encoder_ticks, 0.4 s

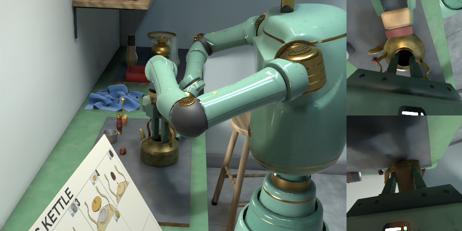R joints 74 41 -101 122 -162 31 -150, 407 17 59, 29 79 -55, -94 33 -2, 40. L joints 81 30 -80 110 -145 119 -95, 438 98 87, -1 1 -100, -74 68 1, 29. Torso joints 283. Base. Camera 360 1313 681, 3 -92 -39, -100 -5 4
2888,2512,904,3441,201,2400,344,40,2969,2385,1135,3297,398,3398,971,29,283,0,0,2048

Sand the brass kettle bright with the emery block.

2891,2513,908,3447,204,2403,343,30,2963,2388,1143,3304,390,3401,1007,39,283,0,0,2048
